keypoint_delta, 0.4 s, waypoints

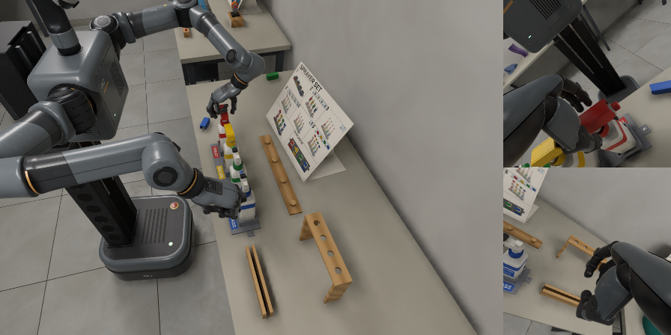R -67 635 400, -1 100 0, 100 1 7, 11, tips 17 27 107, 26 65 109, 6 44 74, -13 40 67. L -107 748 909, -1 100 -1, 97 1 24, 50, tips 16 -13 123, 27 -80 124, 6 -80 124, -13 -40 67. Base. Camera 1720, 0 76 65, 100 0 0

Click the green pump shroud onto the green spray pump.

R500500500495500500504500500t500500500i499500500m500500500r500500500 L499463535495501508500500492t500500500i500500500m500500500r500500500 B500500500
